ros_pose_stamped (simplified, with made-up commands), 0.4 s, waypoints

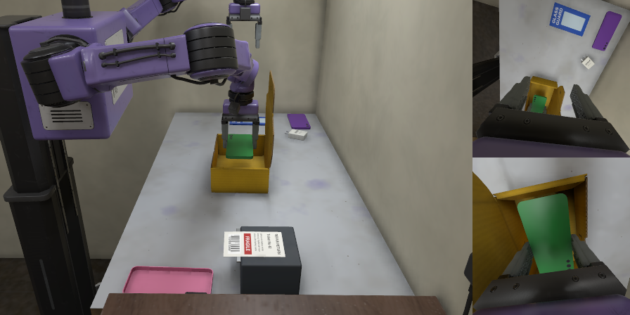R 439 28 105, -1 -1 -100, -100 10 1, 73. L 471 303 336, 0 0 -100, 100 -1 0, 80. Base. Camera 347 -992 548, 7 90 -43, 100 -8 1
right_pose: {position: {x: 0.4391, y: 0.0276, z: 0.1055}, orientation: {x: 0.671, y: -0.741, z: 0.000, w: 0.005}}
right_gripper: {position: 0.0728}
left_pose: {position: {x: 0.4711, y: 0.3026, z: 0.3356}, orientation: {x: -0.711, y: -0.703, z: -0.001, w: 0.002}}
left_gripper: {position: 0.0796}
base: {forward: 0.0000, left: 0.0000, turn_left: 0.000}

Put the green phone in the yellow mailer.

right_pose: {position: {x: 0.4406, y: 0.0438, z: 0.0227}, orientation: {x: 0.672, y: -0.741, z: -0.001, w: 0.001}}
right_gripper: {position: 0.0704}
left_pose: {position: {x: 0.4709, y: 0.3020, z: 0.3357}, orientation: {x: -0.711, y: -0.703, z: 0.000, w: 0.002}}
base: {forward: -0.0002, left: 0.0000, turn_left: 0.000}
